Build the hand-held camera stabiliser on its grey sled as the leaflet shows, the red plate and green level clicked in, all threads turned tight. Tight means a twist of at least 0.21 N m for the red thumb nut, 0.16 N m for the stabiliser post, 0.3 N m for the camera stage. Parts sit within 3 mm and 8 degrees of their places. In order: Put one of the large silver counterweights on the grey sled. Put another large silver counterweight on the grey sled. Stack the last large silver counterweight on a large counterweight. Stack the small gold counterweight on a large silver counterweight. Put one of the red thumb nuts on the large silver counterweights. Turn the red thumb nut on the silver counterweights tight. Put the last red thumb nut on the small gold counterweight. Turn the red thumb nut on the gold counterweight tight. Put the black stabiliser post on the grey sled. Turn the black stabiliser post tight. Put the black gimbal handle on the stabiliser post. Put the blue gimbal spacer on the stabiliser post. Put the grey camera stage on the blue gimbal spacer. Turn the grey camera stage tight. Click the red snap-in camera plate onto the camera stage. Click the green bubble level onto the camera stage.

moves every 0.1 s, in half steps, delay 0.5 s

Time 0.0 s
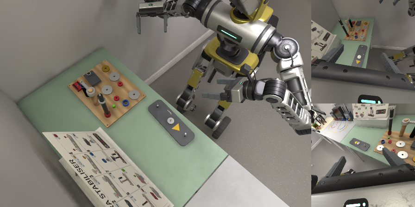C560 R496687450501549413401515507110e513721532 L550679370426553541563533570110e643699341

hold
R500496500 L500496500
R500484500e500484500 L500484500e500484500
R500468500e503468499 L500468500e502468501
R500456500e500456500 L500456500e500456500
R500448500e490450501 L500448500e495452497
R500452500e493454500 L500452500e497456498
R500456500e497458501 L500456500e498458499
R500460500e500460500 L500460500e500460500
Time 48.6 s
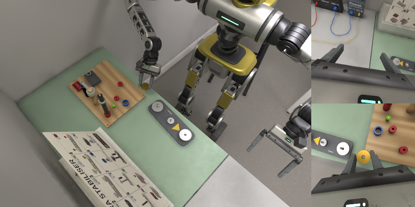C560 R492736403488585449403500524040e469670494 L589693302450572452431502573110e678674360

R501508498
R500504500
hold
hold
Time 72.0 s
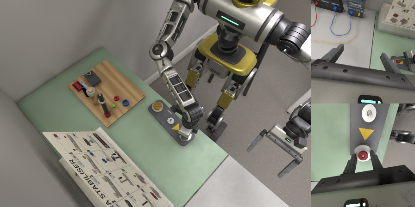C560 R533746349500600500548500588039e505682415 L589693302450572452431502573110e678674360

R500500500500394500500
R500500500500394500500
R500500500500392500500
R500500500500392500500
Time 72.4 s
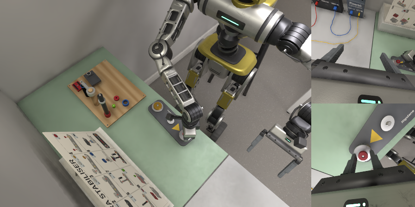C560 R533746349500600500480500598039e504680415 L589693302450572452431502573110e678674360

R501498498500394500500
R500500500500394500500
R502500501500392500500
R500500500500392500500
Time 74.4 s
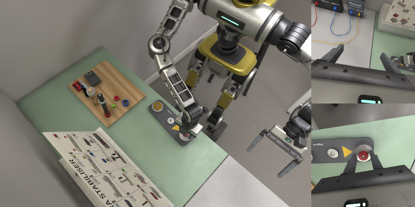C560 R533746349500600500586500450039e502670411 L589693302450572452431502573110e678674360

hold
hold
R500500500500524500500
R500500500500566500491
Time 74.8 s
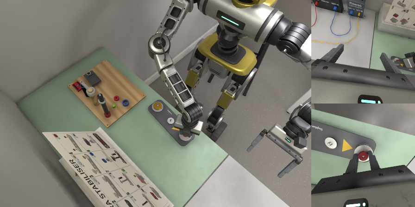C560 R533746349500600500594500465030e503670411 L589693302450572452431502573110e678674360

R500500500502596501500
R500500500500606500500
R500500500500608500500
R500500500500608500500e500512504
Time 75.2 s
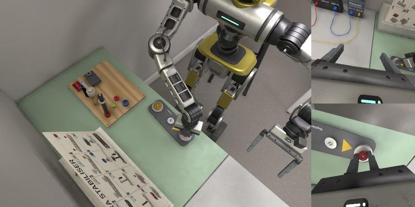C560 R533746349500600500593500463027e503670411 L589693302450572452431502573110e678674360

R500500500500608500500
R500500500500606500500
R500500500500606500500
R500500500500608500500
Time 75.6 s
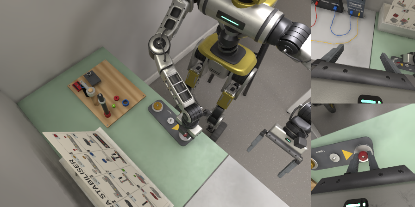C560 R533746349500600500548500412027e503671411 L589693302450572452431501573110e678674360

R499500502500608500500
R499500502500606500500
R499500502500606500500
R499500502500608500500
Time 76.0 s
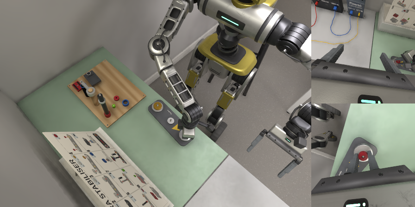C560 R533746349500600500470500405027e503673412 L589693302450572452431501573110e678674360

R499500502500608500500
R499498502500608500500
R500498500500606500500
R500498500500606500500
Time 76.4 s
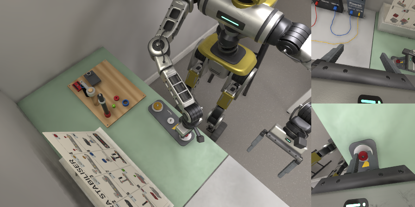C560 R533746349500600500411500455027e503675413 L589693302450572452431501573110e678674360

R500498500500608500500e505518507
R500498500500608500500
R502498501500606500500
R502498501500606500500
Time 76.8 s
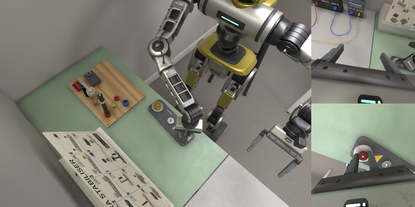C560 R533746349500600500406500533027e503676413 L589693302450572452431501573110e678674360

R502498501500606500500
R502498501500608500500
R500498500500588500500
R500498500500552500500
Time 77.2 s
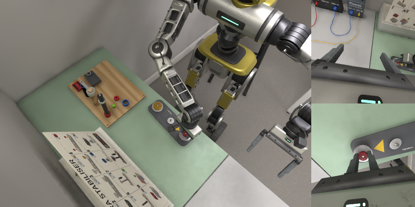C560 R533746349500600500458500591027e505680414 L589693302450572452431502573110e678674360

R500498500500522500500
R500498500500508500500
hold
hold
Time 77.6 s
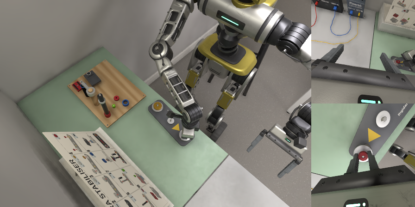C560 R533746349500600500535500594027e505682415 L589693302450572452431501573110e678674360

R500498500500500500512
hold
hold
hold
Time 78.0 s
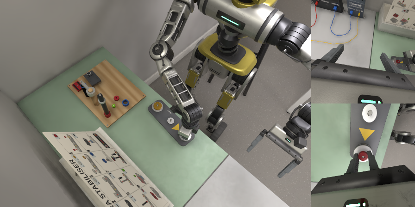C560 R533746349500600500550500587027e506683415 L589693302450572452431501573110e678674360

hold
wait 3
R500500500500492500500
R500500500500454500500
R500500500500416500500
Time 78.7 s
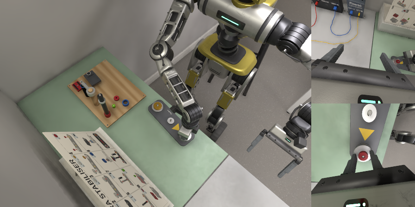C560 R533746349500600500550500587039e506683415 L589693302450572452431502573110e678674360

R500500500500398500500
R499502502500394500500
R500500500500394500500
R500500500500394500500
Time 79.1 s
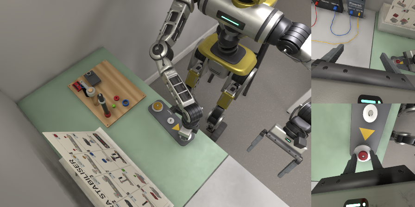C560 R533746349500600500537500593039e505682415 L589693302450572452431502573110e678674360

R500500500500392500500
R500500500500392500500
R500500500500394500500
R500500500500394500500
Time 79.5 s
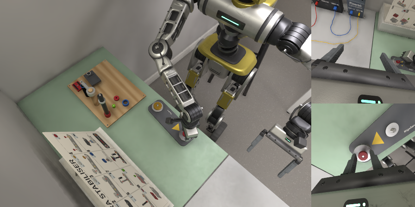C560 R533746349500600500461500592039e504679414 L589693302450572452431502573110e678674360

R500500500500394500500
R500500500500392500500
R500500500500392500500
R500498500500394500500
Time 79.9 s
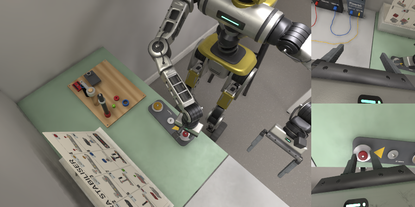C560 R533746349500600500407500536039e504677413 L589693302450572452431502573110e678674360

R500500500500394500500
R500500500500394500500
R500500500500394500500
R500500500500392500500
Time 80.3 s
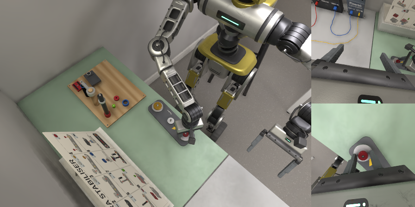C560 R533746349500600500409500458039e503674413 L589693302450572452431502573110e678674360

R500500500500392500500
R502500501502394501500
R500500500500394500500
R500500500500394500500
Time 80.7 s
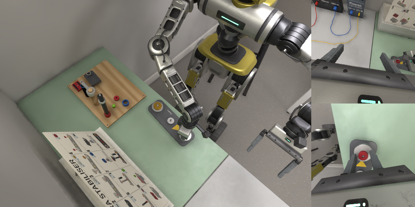C560 R533746349500600499466499406039e503672412 L589693302450572452431502573110e678674360

R500500500500392500500
R501500498500398500500
R500500500502430501500
R500502500502464501491
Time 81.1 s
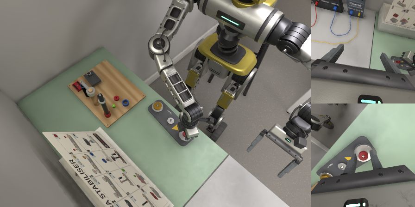C560 R533746349500600500544500410039e503671412 L589693302450572452431501573110e678674360

R500502500500486500500
R500500500500498500491
hold
R500500500500508500500
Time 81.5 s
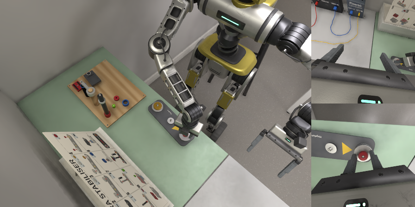C560 R533746349500600500591500459039e503670411 L589693302450572452431502573110e678674360

R500500500500546500500
R500500500500586500491
R500500500500606500500
R500500500500610500500
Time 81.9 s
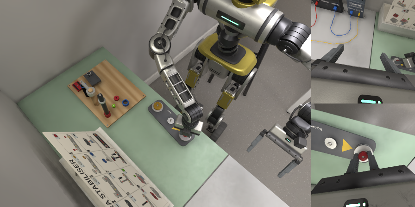C560 R533746349500600500594500465027e503670411 L589693302450572452431502573110e678674360

R500500500500610500500e499512506
R500500500500610500500
R500498500500610500500
R500498500500610500500
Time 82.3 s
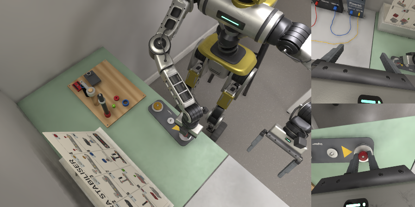C560 R533747349500600500563500422027e503670411 L589693302450572452431502573110e678674360

R500498500500610500500
R500498500500610500500
R500498500500610500500
R499498502500610500500
